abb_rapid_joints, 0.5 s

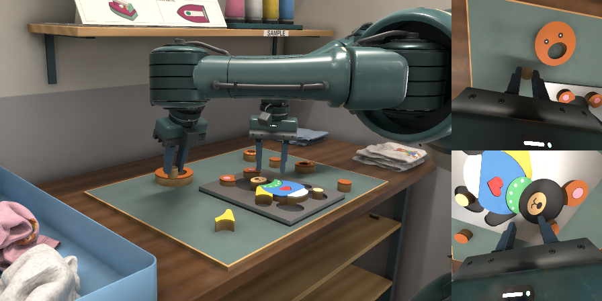R joints 95 13 -108 91 -85 73 131, 439 -3 64, 0 1 -100, 81 59 0, 46. L joints 88 41 -97 90 -104 70 47, 564 200 77, 28 -2 -96, -10 -100 -1, 22. Torso joints 340. Base. Camera -184 841 401, 65 -71 -28, -73 -68 3
T_ROB_R: MoveAbsJ [95.4,13.0,-108.1,91.5,-84.6,72.8,130.8], vmax, fine, tool0;
T_ROB_R: g_MoveTo 46.1;
T_ROB_L: MoveAbsJ [87.5,40.8,-97.0,90.1,-104.4,70.1,47.1], vmax, fine, tool0;
T_ROB_L: g_MoveTo 22.2;
Set_torso [339.7];
Set_base [0.0,0.0,0.0];

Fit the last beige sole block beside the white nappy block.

T_ROB_R: MoveAbsJ [94.8,26.2,-108.8,84.4,-83.5,73.9,110.5], vmax, fine, tool0;
T_ROB_L: MoveAbsJ [88.2,44.9,-99.4,120.8,-111.8,75.3,68.9], vmax, fine, tool0;
T_ROB_L: g_MoveTo 19.4;
Set_base [-0.2,0.0,0.0];
